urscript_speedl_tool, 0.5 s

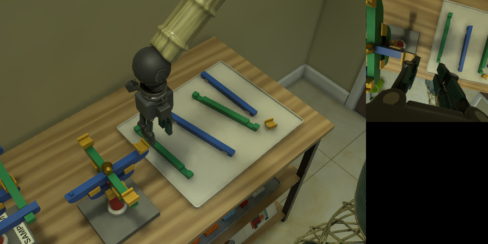R -72 864 676, 0 100 0, 79 0 61, 42. Base. Camera 1147, 0 78 63, 100 0 0

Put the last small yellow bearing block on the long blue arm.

speedl(in_tool([-0.018, 0.214, 0.092, 0.01, 0.00, 0.11]), a=5)
rq_move(159)
set_base([0.000, 0.000, 0.000])
